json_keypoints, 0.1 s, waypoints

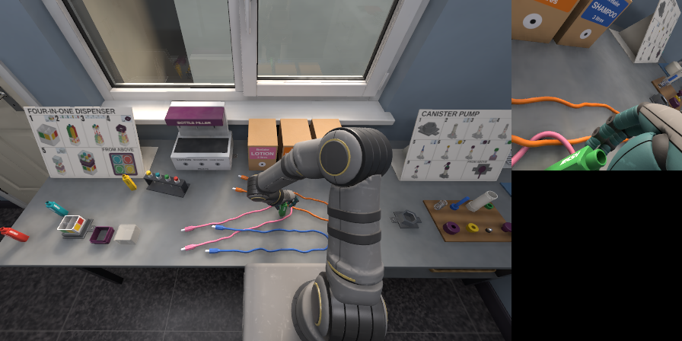R 397 56 73, 0 0 -100, 33 -94 0, 32, tips 13 17 105, 20 62 105, 6 62 105. Base. Head 0 52. Camera 14 159 772, 62 0 -79, 0 -100 0
{"arm": {"points": [397.1, 55.8, 193.3, 388.7, 80.3, 73.3, 405.9, 30.9, 73.4], "thumb": [12.6, 17.0, 104.5], "index": [19.6, 61.5, 105.1], "middle": [5.9, 62.5, 104.9]}, "base": [0.0, 0.0, 0.000], "head": [0.001, 0.908]}

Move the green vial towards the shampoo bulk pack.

{"arm": {"points": [398.1, 56.6, 186.4, 390.2, 81.4, 66.3, 406.8, 31.1, 66.5], "thumb": [12.4, 16.9, 104.5], "index": [19.6, 61.6, 105.1], "middle": [5.8, 62.5, 104.9]}, "base": [0.3, 0.5, 0.000], "head": [0.010, 0.905]}
